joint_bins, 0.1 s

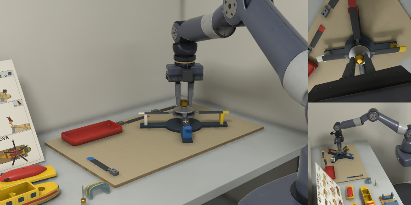R joints 11 68 36 0 76 -167, 696 -120 95, 0 0 -100, -40 -92 0, 27. Torso joints 508. Base. Camera -385 719 533, 79 -53 -31, -56 -83 -1

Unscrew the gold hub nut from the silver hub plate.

128 128 128 128 128 128 96 128 128 128 128
